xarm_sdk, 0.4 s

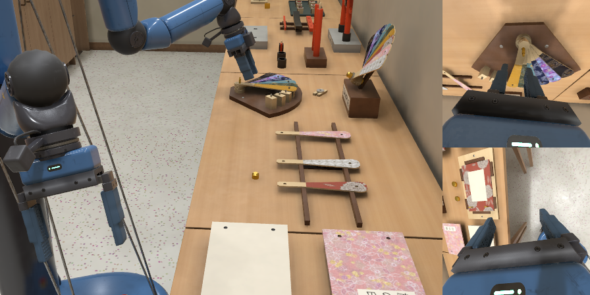R 355 -473 992, 31 -29 -91, -93 -30 -22, 94. L 386 515 896, 39 -2 -92, 5 100 0, 36. Base. Camera 679 -992 1435, -22 86 -46, 97 25 0
right.set_servo_cartesian([354.7, -472.5, 992.4, -166.5, -21.1, -76.8])
right.set_gripper_position(850)
left.set_servo_cartesian([386.5, 515.3, 896.1, 180.0, 23.0, 177.1])
left.set_gripper_position(324)
base.move(0.0, 0.0, 0.0)

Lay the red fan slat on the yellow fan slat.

right.set_servo_cartesian([354.6, -472.9, 992.2, -166.5, -21.1, -76.8])
left.set_servo_cartesian([418.7, 435.1, 911.2, 180.0, 22.9, 178.9])
base.move(0.2, -0.2, 0.0)
